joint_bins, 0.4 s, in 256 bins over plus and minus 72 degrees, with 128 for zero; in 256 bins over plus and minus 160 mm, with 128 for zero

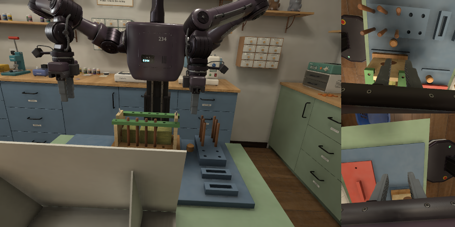R joints 134 51 -129 109 -79 23 51, 460 -276 214, 0 0 -100, -100 0 0, 36. L joints 130 34 -128 109 -67 27 69, 467 168 192, 0 -1 -100, 100 -1 0, 26. Torso joints 723. Base. Camera 1146 89 409, -94 0 -33, -2 100 5

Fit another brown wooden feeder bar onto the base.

128 128 128 128 128 128 128 84 123 141 126 131 125 118 118 59 128 128 128 128
